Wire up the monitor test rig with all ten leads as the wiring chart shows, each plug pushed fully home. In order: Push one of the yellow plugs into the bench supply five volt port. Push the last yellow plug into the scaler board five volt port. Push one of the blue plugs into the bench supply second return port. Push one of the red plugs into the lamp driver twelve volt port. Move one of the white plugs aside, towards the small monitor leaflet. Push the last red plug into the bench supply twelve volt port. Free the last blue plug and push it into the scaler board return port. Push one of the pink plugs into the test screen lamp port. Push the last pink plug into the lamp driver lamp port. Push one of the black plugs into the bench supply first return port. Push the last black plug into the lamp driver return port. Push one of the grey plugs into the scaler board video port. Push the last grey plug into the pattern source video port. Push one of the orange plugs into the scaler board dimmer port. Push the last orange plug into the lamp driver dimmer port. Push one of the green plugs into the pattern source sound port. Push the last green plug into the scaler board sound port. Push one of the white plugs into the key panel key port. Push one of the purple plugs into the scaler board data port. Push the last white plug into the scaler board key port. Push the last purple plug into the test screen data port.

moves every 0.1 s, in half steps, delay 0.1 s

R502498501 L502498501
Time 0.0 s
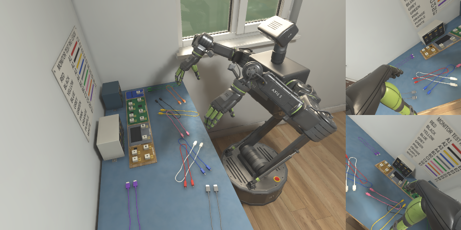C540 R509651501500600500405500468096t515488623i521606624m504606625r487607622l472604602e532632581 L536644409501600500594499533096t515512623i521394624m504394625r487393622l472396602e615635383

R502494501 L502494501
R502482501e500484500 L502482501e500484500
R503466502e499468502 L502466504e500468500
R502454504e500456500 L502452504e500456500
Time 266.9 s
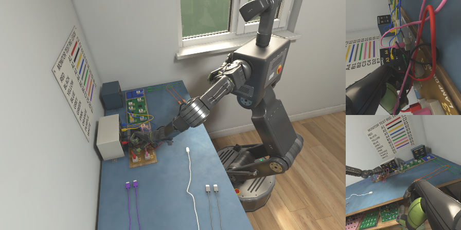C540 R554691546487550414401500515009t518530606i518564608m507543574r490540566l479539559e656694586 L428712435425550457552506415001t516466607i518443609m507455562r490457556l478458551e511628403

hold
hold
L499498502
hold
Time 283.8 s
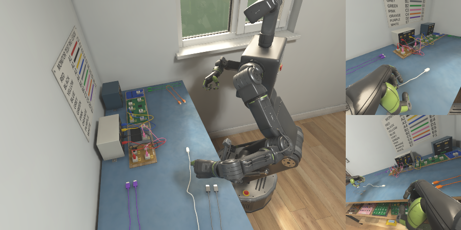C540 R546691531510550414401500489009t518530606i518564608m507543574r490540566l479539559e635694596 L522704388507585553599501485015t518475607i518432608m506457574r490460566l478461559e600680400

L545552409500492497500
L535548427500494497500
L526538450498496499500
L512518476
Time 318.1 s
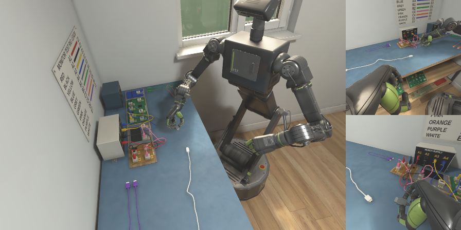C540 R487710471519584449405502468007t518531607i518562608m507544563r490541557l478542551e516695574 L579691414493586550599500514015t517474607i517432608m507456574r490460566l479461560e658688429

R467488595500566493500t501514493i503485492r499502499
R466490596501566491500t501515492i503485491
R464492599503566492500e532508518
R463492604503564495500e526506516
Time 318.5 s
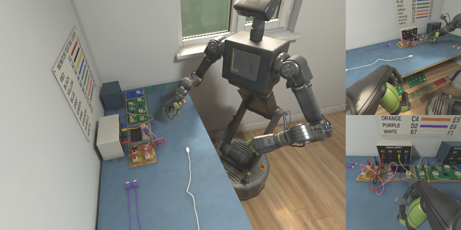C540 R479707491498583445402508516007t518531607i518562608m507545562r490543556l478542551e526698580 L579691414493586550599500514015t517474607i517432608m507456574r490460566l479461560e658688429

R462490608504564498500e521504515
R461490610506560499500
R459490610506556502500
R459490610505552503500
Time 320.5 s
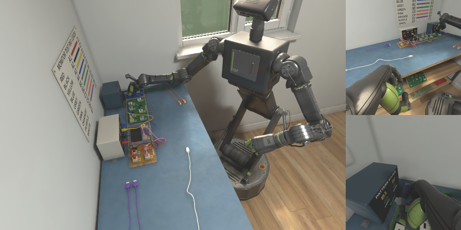C540 R400707560439578487479501598007t518531607i518562608m507545562r490543556l478542551e504686573 L579691414493586550599500514015t517474607i517432608m507456574r490460566l479461560e658688429

R493520495
Rt501513494i503486492
Rt500509496i502490495
Rt500507497i501492496
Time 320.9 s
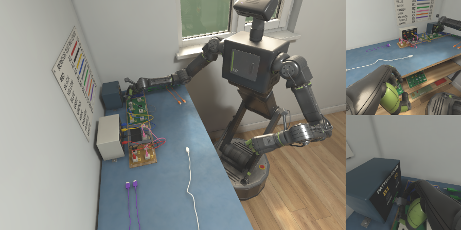C540 R398711559438578487479500598007t518531607i520561609m507545562r490543556l478542551e503686570 L579691414493586550599500514015t517474607i517432608m507456574r490460566l479461560e658688429

hold
hold
R502498497
hold
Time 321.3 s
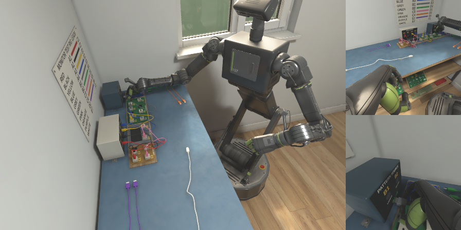C540 R398711558439578486479500598007t517531607i519562609m507545562r490543556l478542551e503686570 L579691414493586550599500514015t517474607i517432608m507456574r490460566l479461560e658688429

hold
R502496501
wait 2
R497492500501504496500
R492486497503506490500
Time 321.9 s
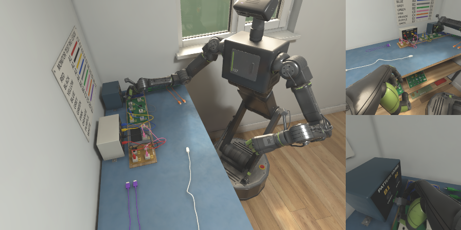C540 R398711558439578487480500598007t517531607i519562609m507545562r490543556l478542551e502686569 L579691414493586550599500514015t517474607i517432608m507456574r490460566l479461560e658688429

R491482496503508485500
R491480496503510485500
R491482496502508487500
R492486497503506490500
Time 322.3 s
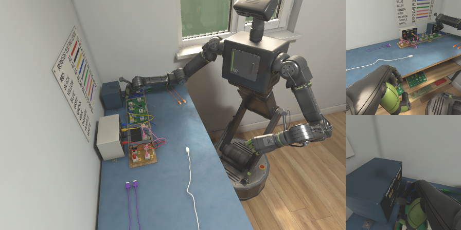C540 R395708558447585492486500599007t517531607i519562609m507545562r490543556l478542551e496680563 L579691414493586550599500514015t517474607i517432608m507456574r490460566l479461560e658688429

R497490500502504494500
hold
hold
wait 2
R498498499t501508497i501491495
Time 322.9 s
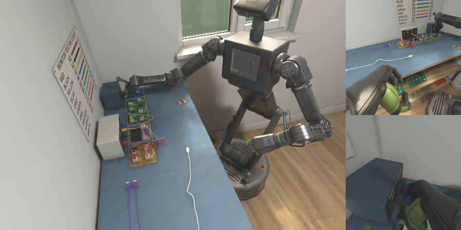C540 R395707558450586494488500599007t517531607i519562609m507545562r490543556l478542551e495678561 L579691414493586550599500514015t517474607i517432608m507456574r490460566l479461560e658688429

R494498498t501510495i501488493
R494498498t501511495
R497498498
R496498499t501512494i503487492
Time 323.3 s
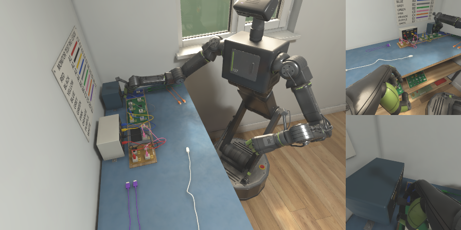C540 R394707557450586494488500599007t518531607i518562608m507545562r490543556l478542551e494677560 L579691414493586550599500514015t517474607i517432608m507456574r490460566l479461560e658688429

Rt501515493i503485491
R497496500t502517491i504483489
Rt502519490i504481488
Rt503521488i505479486
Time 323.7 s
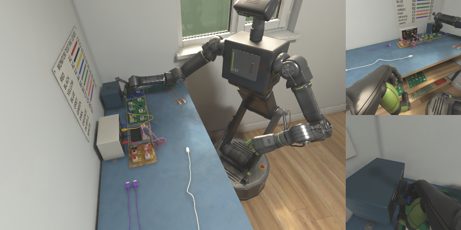C540 R394707557450586494488500599007t517531607i518562608m507545562r490543556l478542551e493677559 L579691414493586550599500514015t517474607i517432608m507456574r490460566l479461560e658688429

Rt503523486i505477484
R497496500
R494496501500500497500
R493494500501500496500
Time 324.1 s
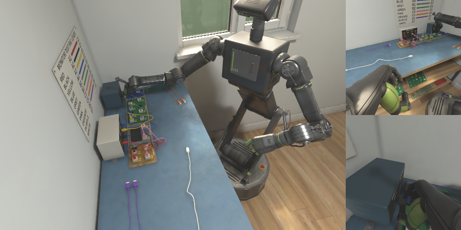C540 R393708558450586494488500599007t517531607i518562608m507545562r490543556l478542551e493677559 L579691414493586550599500514015t517474607i517432608m507456574r490460566l479461560e658688429

R493494500500502497500
R491496499
hold
R492494497
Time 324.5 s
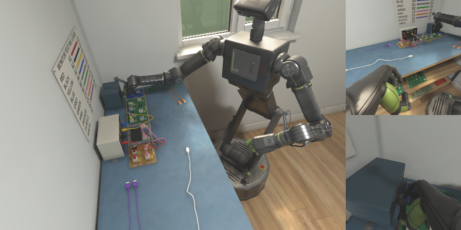C540 R393707558452588495490500599007t516532606i518562609m507545562r490543556l478542551e492675558 L579691414493586550599500514015t517474607i517432608m507456574r490460566l479461560e658688429

R491496496
R491496496
hold
R492496497500500500500
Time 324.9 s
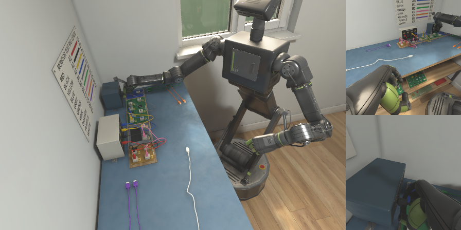C540 R392707558452587495490500599006t515532606i518562609m507545562r490543556l478542551e492674558 L579691414493586550599500514015t517474607i517432608m507456574r490460566l479461560e658688429

hold
hold
R491500496499502509500
R489500495498506513500t507522487i505476482
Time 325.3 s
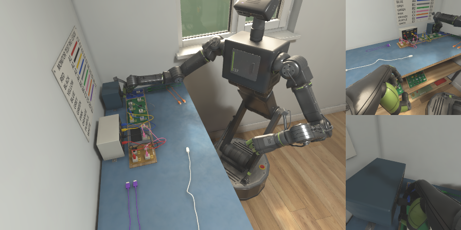C540 R392707558452587495490500600006t514532606i518562609m507545562r490543556l478542551e491674557 L579691414493586550599500514015t517474607i517432608m507456574r490460566l479461560e658688429

R489498495498504506500
R489494495502500494500
R493492495503500485500
R493490495503498485500
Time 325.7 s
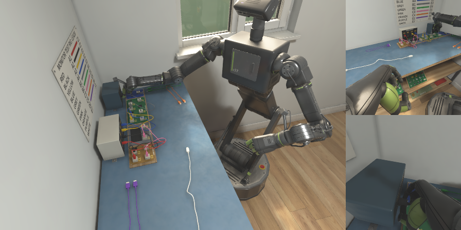C540 R392707557451587497493500600007t515532606i518562609m507545562r490543556l478542551e491674556 L579691414493586550599500514015t517474607i517432608m507456574r490460566l479461560e658688429

R493494495501498496500
R493496495497500508500
hold
hold
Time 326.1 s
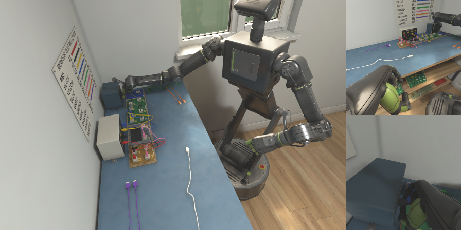C540 R392707557453588497493500600007t515532606i518562609m507545562r490543556l478542551e490672555 L579691414493586550599500514015t517474607i517432608m507456574r490460566l479461560e658688429

hold
R493494495499498504500
R492494497
R496494499499494504500
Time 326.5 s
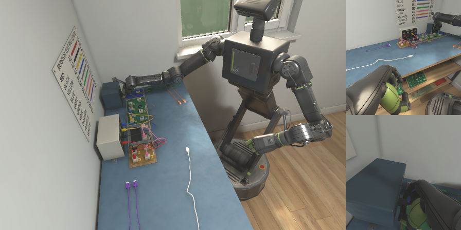C540 R392707557452587496492500600007t515532606i518562609m507545562r490543556l478542551e490672555 L579691414493586550599500514015t517474607i517432608m507456574r490460566l479461560e658688429

R500496500498490503500
R506498502499486502500
R508496503500484500500
R508496503500490500500
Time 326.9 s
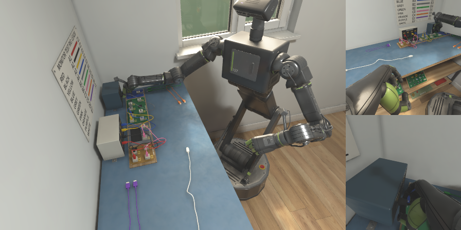C540 R392707557451587492484500599007t517532607i518562609m507545562r490543556l478542551e492676559 L579691414493586550599500514015t517474607i517432608m507456574r490460566l479461560e658688429

R506494502500496500500
Rt504521488i505478484
Rt504522487
R504496501t503518490i504482488
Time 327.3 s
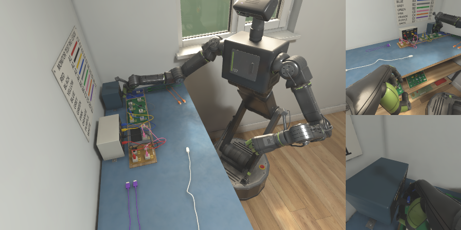C540 R392707557451587490481500598007t519531607i518561609m507545562r490543556l478542551e494677561 L579691414493586550599500514015t517474607i517432608m507456574r490460566l479461560e658688429

Rt501507498i502493497
Rt499499500i500501500
R502494501t499496501i500503500
Rt499495501i499506500
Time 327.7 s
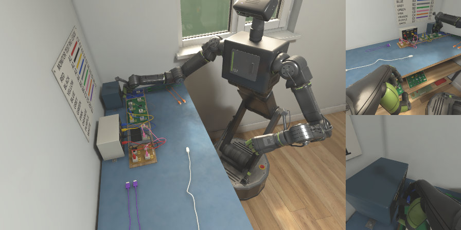C540 R392707557451587490481500598009t519530608i518562609m507545562r490543556l478542551e494677561 L579691414493586550599500514015t517474607i517432608m507456574r490460566l479461560e658688429

Rt499494499i499507499m500499505r500498504l500498504
R503498500t499498498i499504499m500499506r500499504l500499503
Rm500500506r500498507l501498506
Rm500500506l501499504
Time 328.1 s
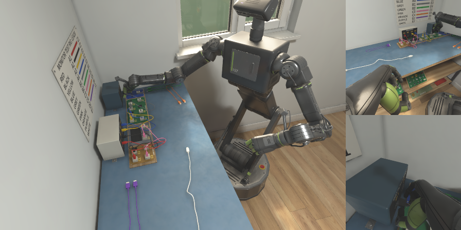C540 R392707557451587491481500598017t518525607i517568608m507544568r490541560l478540554e494677561 L579691414493586550599500514015t517474607i517432608m507456574r490460566l479461560e658688429

Rt500501500m500500505r500500503l500500503
Rm500500504r500500502l500500502
Rr500500502
R504494501
R509490501r500500501l501500501
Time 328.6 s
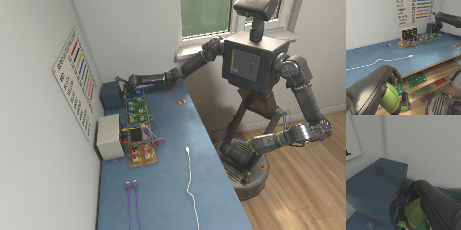C540 R392707557451587491481500598016t517526606i517568608m507544574r490540565l478539559e494677561 L579691414493586550599500514015t517474607i517432608m507456574r490460566l479461560e658688429

R512484504
R518474506e503502520
R520470507
R514478505
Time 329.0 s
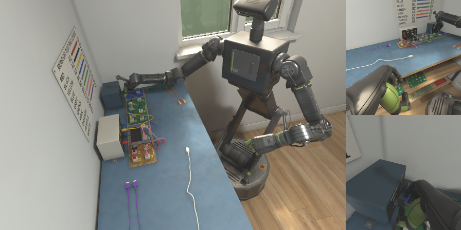C540 R395703558451587491481500598015t517526606i517568608m507544574r490540566l479539559e495678565 L579691414493586550599500514015t517474607i517432608m507456574r490460566l479461560e658688429

hold
hold
hold
R525488506i500499500
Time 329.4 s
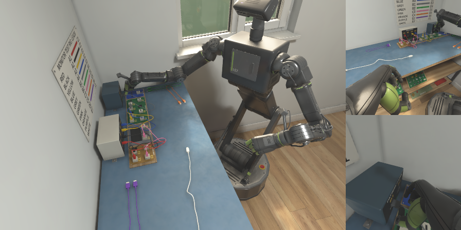C540 R396701558451587491481500598015t517526606i517568608m507544574r490540566l479539559e495678565 L579691414493586550599500514015t517474607i517432608m507456574r490460566l479461560e658688429

R552478513t500504499i501496499m500500499l500500499
R577468523498488496500t500501500i500499500m499500500l500500501
R595462528494474491500t500505498i501496498m500500499r500500499l500500499
R604464530489458487500t500499500i500500501m500500501r500500501l501500500
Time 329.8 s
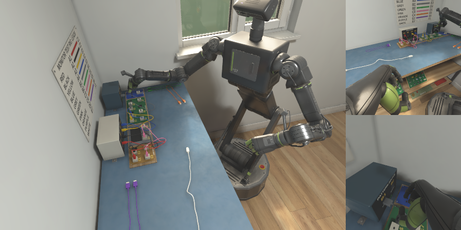C540 R406698560452587488478501597012t518528606i518566607m506544573r490540566l479539559e500683572 L579691414493586550599500514015t517474607i517432608m507456574r490460566l479461560e658688429

R602472526486446485500t500502499i500497499m500499500r500500499l500500499
R595484518485438487500t500498501i500501501m500500501r500500501l500500501e576514583
R590494512484434491500t500499501i500501500
R586506507485434497500
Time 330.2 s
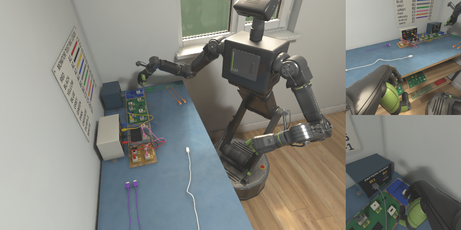C540 R428693564469589466444512582010t517529605i518564607m506543574r490540565l478539559e516687591 L579691414493586550599500514015t517474607i517432608m507456574r490460566l479461560e658688429

R582514502484434501500
R579522495487436505500
R579528492489436509500
R582530492492436511500
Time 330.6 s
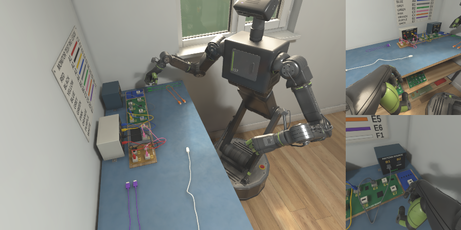C540 R446696563490584447412518545012t517528606i518566607m506544574r490540566l478539560e535692600 L579691414493586550599500514015t517474607i517432608m507456574r490460566l479461560e658688429

R583532490495436514500
R588534486500434514500
R592538484501436516500
R592544484501440513500
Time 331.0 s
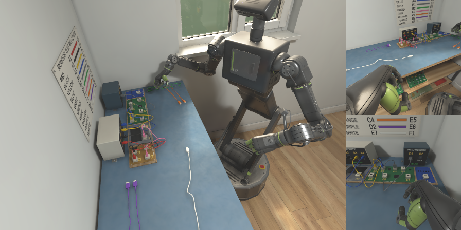C540 R465703560509583444400509498012t517528606i518566607m506544574r490540566l478539560e554692604 L579691414493586550599500514015t517474607i517432608m507456574r490460566l479461560e658688429

R589548485502448511500
R578544487501462508500
R560536488499478504500
R532522493499490502500
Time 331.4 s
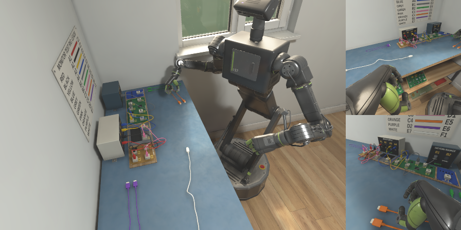C540 R484713558520585451407501462012t517528606i518566607m506544574r490540566l478539560e569691605 L579691414493586550599500514015t517474607i517432608m507456574r490460566l479461560e658688429

R508508499500496500500
hold
hold
hold
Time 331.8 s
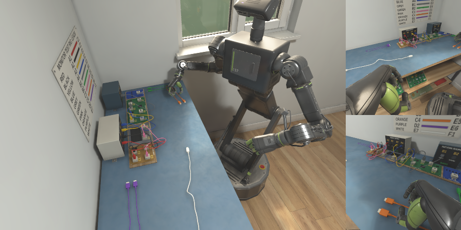C540 R488716557522585452409500458012t517528606i518566607m506544574r490540566l478539560e572690604 L579691414493586550599500514015t517474607i517432608m507456574r490460566l479461560e658688429

hold
hold
R498500499
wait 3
R500510486e500510486
R501522474
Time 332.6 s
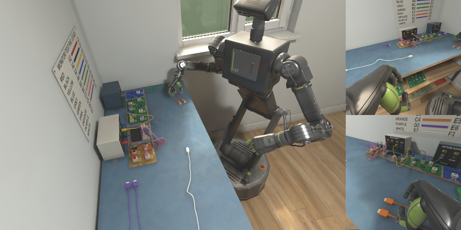C540 R488716557522585452409500458012t517528606i518566607m506544574r490540566l478539560e572691603 L579691414493586550599500514015t517474607i517432608m507456574r490460566l479461560e658688429

R503530475
R502532484
R503526490
R503518492
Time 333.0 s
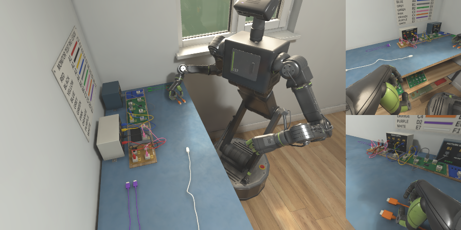C540 R489722552522585452409500458012t517528606i518566607m506544574r490540566l478539560e573693600 L579691414493586550599500514015t517474607i517432608m507456574r490460566l479461560e658688429

R505510489
R507504483e505494506
R508500479e502490514
R509500480e504490512
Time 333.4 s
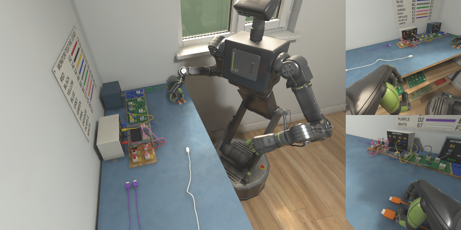C540 R490725550522585452409500458012t517528606i518566607m506544574r490540566l478539560e574693599 L579691414493586550599500514015t517474607i517432608m507456574r490460566l479461560e658688429

R507500483
R505500486
R503504492
hold
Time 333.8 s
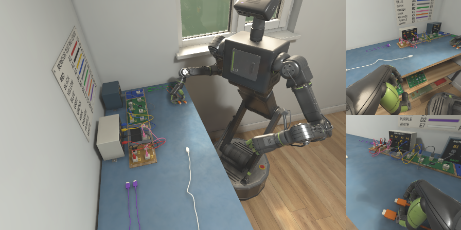C540 R491725546522585452409500458012t517528606i518566607m506544574r490540566l478539560e575692600 L579691414493586550599500514015t517474607i517432608m507456574r490460566l479461560e658688429

hold
R499502502t500505500i500496500
R498502503
Ri500495500
